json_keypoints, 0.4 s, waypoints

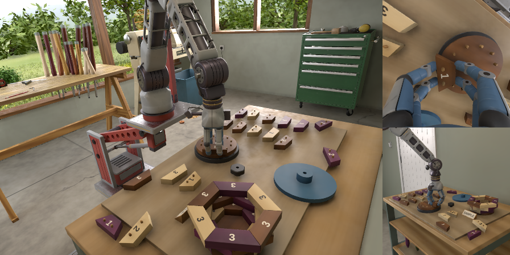R 766 -178 62, -2 2 -100, -51 86 3, 31, tips 18 -24 146, 18 24 146, -18 24 146, -18 -24 146. Base. Camera 1175 -736 472, -61 67 -43, 76 64 -8
{"arm": {"points": [767.5, -180.3, 181.6, 778.6, -199.9, 61.0, 752.6, -155.8, 62.3], "thumb": [18.4, -23.6, 146.0], "index": [18.4, 23.6, 146.1], "middle": [-18.4, 23.7, 146.1], "ring": [-18.4, -23.6, 146.0]}, "base": [0.0, 0.0, 0.000]}

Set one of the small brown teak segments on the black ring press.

{"arm": {"points": [767.3, -180.0, 180.5, 779.2, -201.9, 59.9, 751.8, -153.9, 61.2], "thumb": [18.4, -26.1, 146.1], "index": [18.4, 25.8, 146.3], "middle": [-18.4, 25.9, 146.3], "ring": [-18.4, -26.0, 146.6]}, "base": [0.0, 0.6, 0.000]}
